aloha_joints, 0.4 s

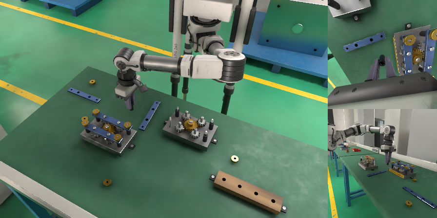R joints -31 107 85 119 73 85 11, 600 -212 114, 1 0 -100, 99 -16 1, 16. Torso joints 626. Base. Camera 1276 162 887, -65 -22 -73, -31 95 -1
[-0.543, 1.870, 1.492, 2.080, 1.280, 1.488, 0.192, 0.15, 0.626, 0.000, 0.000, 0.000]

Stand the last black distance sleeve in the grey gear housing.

[-0.855, 1.863, 1.385, 2.192, 1.232, 1.545, 0.368, 0.09, 0.626, 0.000, 0.000, 0.000]
